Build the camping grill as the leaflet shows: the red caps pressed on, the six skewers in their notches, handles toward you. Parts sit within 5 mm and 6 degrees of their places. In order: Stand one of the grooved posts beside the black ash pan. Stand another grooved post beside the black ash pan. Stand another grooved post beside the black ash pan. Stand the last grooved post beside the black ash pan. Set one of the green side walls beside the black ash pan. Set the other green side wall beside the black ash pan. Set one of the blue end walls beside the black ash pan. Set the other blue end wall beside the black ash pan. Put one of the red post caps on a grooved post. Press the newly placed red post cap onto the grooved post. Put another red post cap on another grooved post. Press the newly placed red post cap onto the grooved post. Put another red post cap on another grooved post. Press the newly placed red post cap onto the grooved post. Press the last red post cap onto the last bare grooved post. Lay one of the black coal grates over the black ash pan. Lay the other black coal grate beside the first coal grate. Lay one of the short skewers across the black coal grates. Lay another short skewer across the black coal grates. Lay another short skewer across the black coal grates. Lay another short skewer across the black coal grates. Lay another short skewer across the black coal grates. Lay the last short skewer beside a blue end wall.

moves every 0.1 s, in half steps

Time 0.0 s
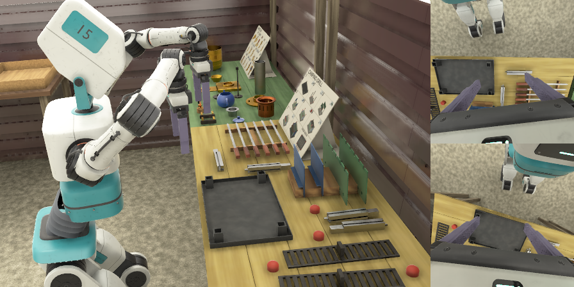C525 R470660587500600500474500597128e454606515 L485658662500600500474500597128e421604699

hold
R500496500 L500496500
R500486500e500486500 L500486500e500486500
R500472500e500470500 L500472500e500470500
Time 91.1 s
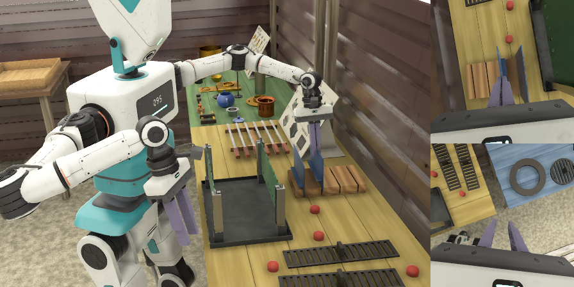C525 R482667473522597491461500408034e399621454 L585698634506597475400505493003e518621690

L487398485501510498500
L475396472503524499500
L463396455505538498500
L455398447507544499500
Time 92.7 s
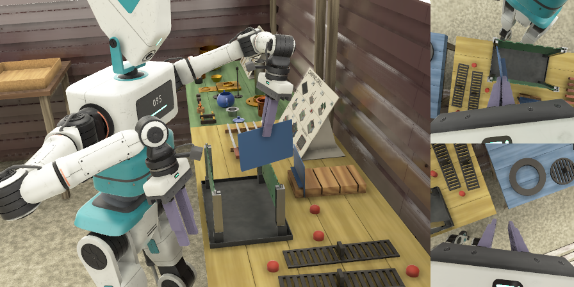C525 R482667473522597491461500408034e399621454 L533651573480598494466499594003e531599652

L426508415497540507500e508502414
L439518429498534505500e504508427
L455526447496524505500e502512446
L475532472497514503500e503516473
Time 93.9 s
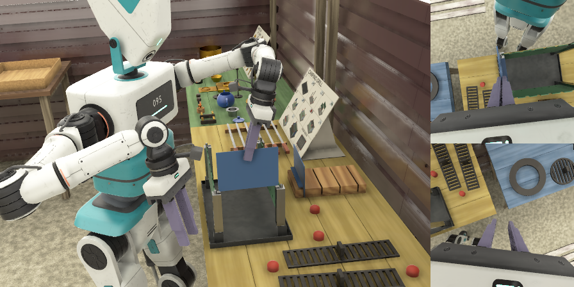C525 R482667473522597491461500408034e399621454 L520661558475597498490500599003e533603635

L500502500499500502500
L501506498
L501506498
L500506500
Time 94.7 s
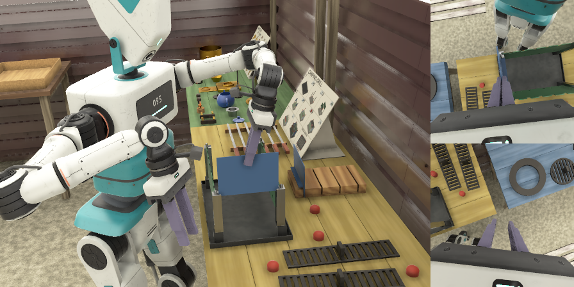C525 R482667473522597491461500408034e399621454 L520665558474597497490500599003e533606635

hold
hold
hold
L500524500
L500552500
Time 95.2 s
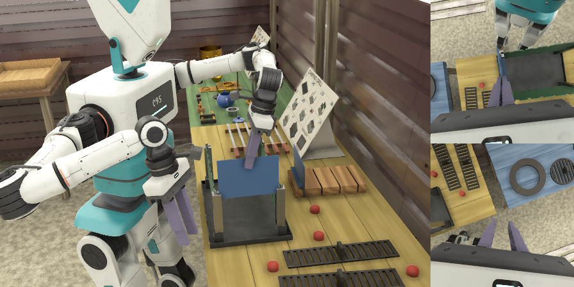C525 R482667473522597491461500408034e399621454 L520670558474597497490500599003e533607635

L500568500
L500570500
L497572501e504530495
L500570500e503530497
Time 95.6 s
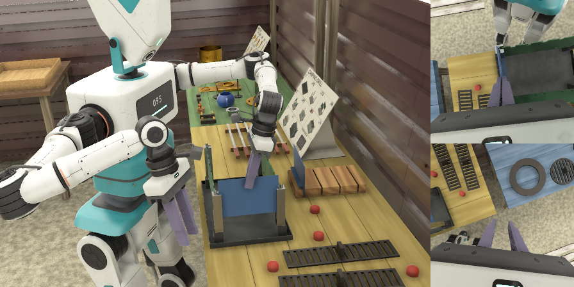C525 R482667473522597491461500408034e399621454 L520684558474597497490500599003e535615635

L500562500e502530495
L500550500e501522498
L500526500
hold
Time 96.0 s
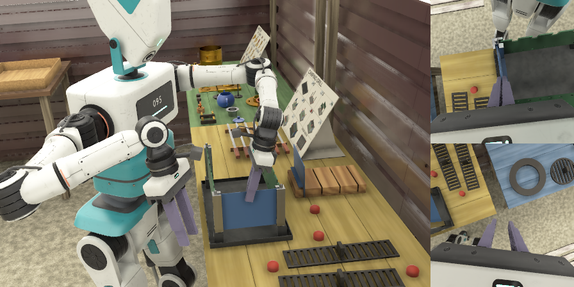C525 R482667473522597491461500408034e399622454 L520696558474597497490500599003e535620634

hold
hold
L498500499500500500519
hold
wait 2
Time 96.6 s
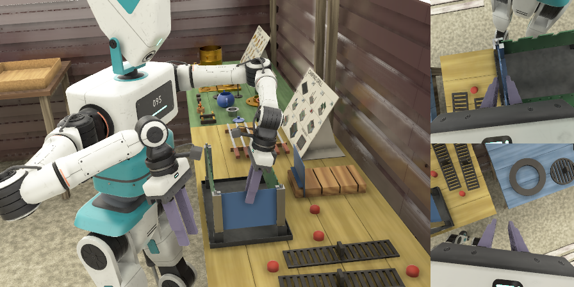C525 R482667473522597491461500408034e399621454 L520696558474597497490500599022e535620634

L501496503
L501474503
L502448501500500500504
L508434501503494499500
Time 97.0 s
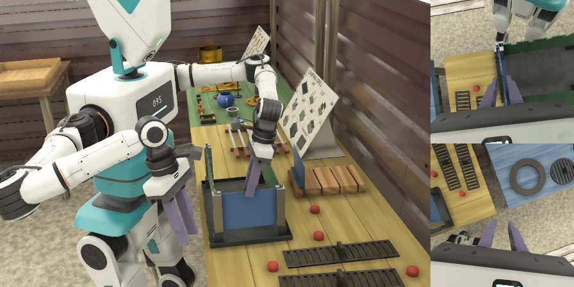C525 R482667473522597491461500408034e399621454 L520688558475597497489500599026e535617635

L517432501504486495500
L536450503509470491500
L554468506511454490500
L565480507510446487500
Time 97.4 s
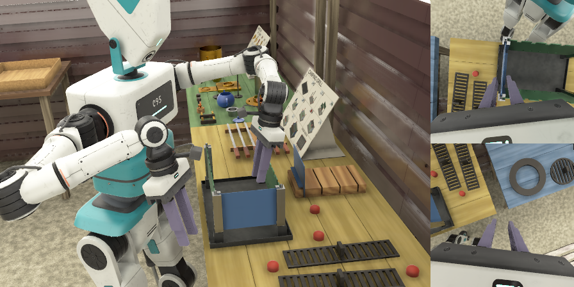C525 R482667473522597491461500408034e399621454 L529678559482598497462496593026e534610635

L571484507512442483500
L571482507510440483500e494470499
L569482507505442483500e494470499
L567484508503444484500
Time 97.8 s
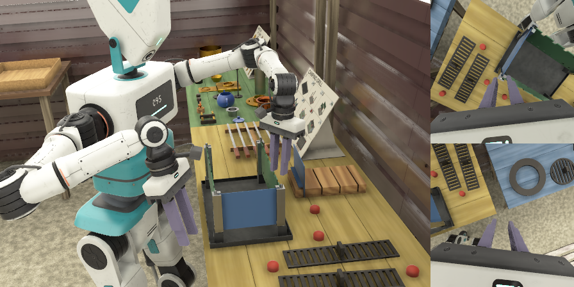C525 R482667473522597491461500408034e399621454 L545674561495600498425498566026e533604635

L560486507502448486500
L545488502500462489500
L530492502501476492500
L514496502500488496500
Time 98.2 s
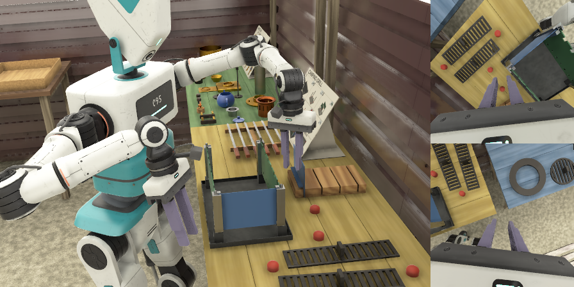C525 R482667473522597491461500408034e399621454 L554672562503600499410503544026e532601635

L504498500
L500500500500500500500
hold
hold
L500500500
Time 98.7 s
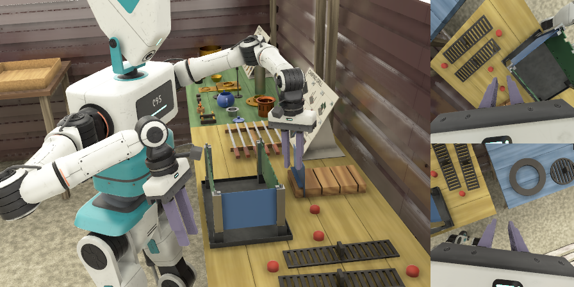C525 R482667473522597491461500408034e399621454 L554672562503600499410503544026e532601635

B500500503
B500500514
B500500528
L501500503 B500500542
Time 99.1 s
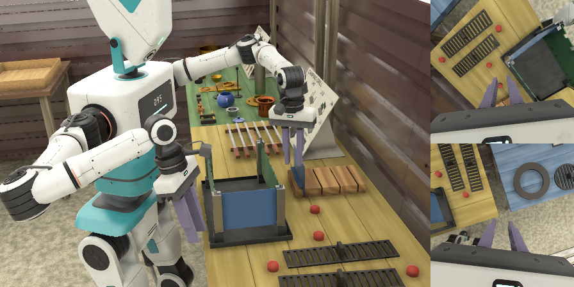C525 R489667476523597492467501406034e405621453 L555672569503600499408503539026e530601639

R503500503 B500500554
L501500503 B500500562
L501500503500498500500 B500500568
B500500570
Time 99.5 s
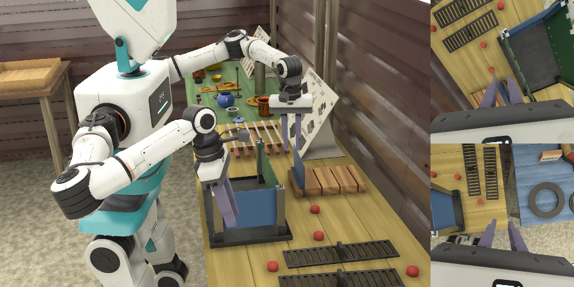C525 R510667492524597497486500401034e431621452 L557672597503600500402503519026e519601659

B500500568
B500500564
B500500556
B500500546
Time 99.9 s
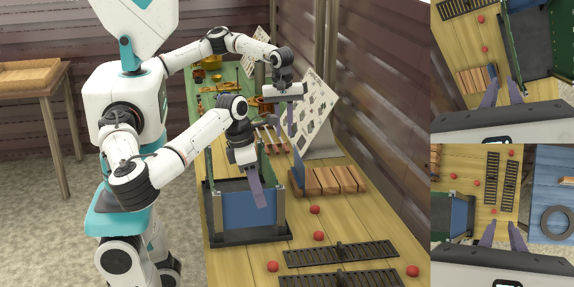C525 R526667509524597501503500400034e459621457 L554672620503600500400503502026e504601677

B500500533
R499500497 L499500497 B500500519
hold
R499500497 L500500496500502500500
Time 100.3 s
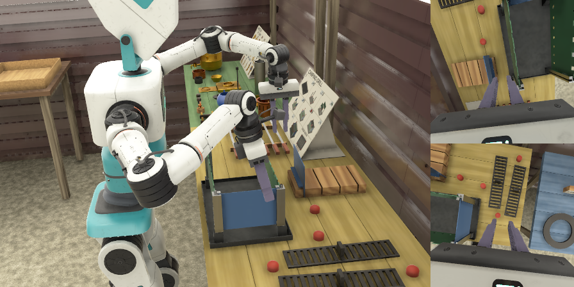C525 R531667516524597503510500400034e467621460 L552672628503600500400503495026e498601682

hold
hold
hold
L511498505
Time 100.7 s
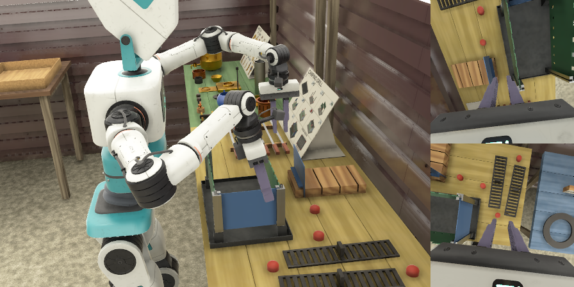C525 R531667515524597503510500400034e467621459 L552672628503600500400503496026e498601682

L525502509
L546526514
L563552521
L565566522500498500500
